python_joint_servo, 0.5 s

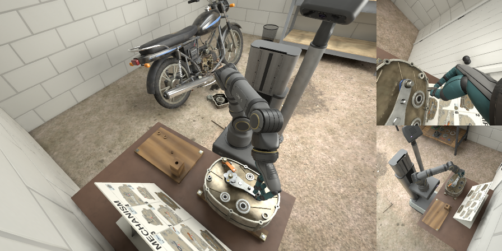R joints -111 -26 -63 97 -34 55 -12, 435 203 177, 27 -17 -95, 54 84 0, 0, tips 14 31 105, 14 48 106, 5 38 53. Torso joints 352. Base. Camera 700 189 695, -52 -44 -73, -60 79 -6
arm.servo_j([-1.937, -0.451, -1.099, 1.695, -0.595, 0.966, -0.216])
arm.gripper.move(0.000)
arm.move_thumb(0.014, 0.031, 0.105)
arm.move_index(0.014, 0.048, 0.106)
arm.move_middle(0.005, 0.038, 0.053)
torso.move(0.352)
base.move(0.000, 0.000, 0.000)

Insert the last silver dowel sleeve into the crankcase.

arm.servo_j([-2.196, -0.377, -1.361, 1.711, -0.548, 0.811, -0.264])
arm.move_thumb(0.016, 0.042, 0.102)
arm.move_index(0.015, 0.038, 0.103)
